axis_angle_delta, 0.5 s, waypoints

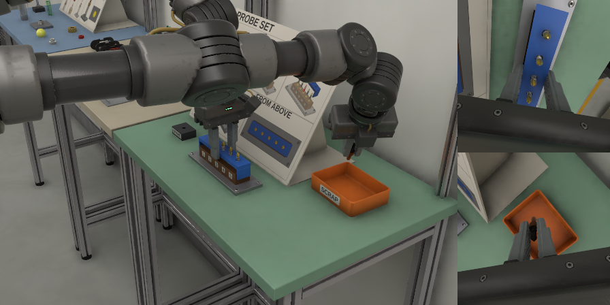R 769 -113 106, 14 48 -87, 96 -28 1, 11. L 564 63 51, 0 0 -100, -97 -25 0, 31. Base. Camera 245 -934 620, 28 83 -48, 95 -32 -1

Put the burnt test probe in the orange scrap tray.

right position: -0.1 0.0 0.1; rotation: 0.01 -0.98 -0.18 0.1; gripper: 0.0
left position: 0.0 0.0 0.3; rotation: 0.90 0.42 0.10 0.4; gripper: 4.7
base: 0.0 0.0 0.0
